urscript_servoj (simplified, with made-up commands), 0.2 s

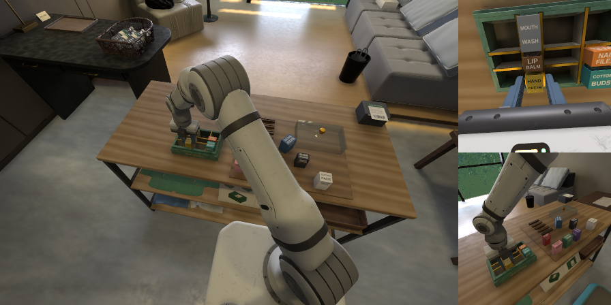R joints -45 52 83 0 44 46, 501 446 77, 1 0 -100, -1 -100 0, 35. Torso joints 549. Base. Camera -5 164 769, 56 11 -82, 19 -98 0
servoj([-0.7931, 0.9051, 1.4568, -0.0073, 0.7698, 0.8113])
rq_move(173)
set_torso([0.549])
set_base([0.000, 0.000, 0.0000])

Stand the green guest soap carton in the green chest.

servoj([-0.7929, 0.8789, 1.4586, -0.0068, 0.7937, 0.8108])
rq_move(159)
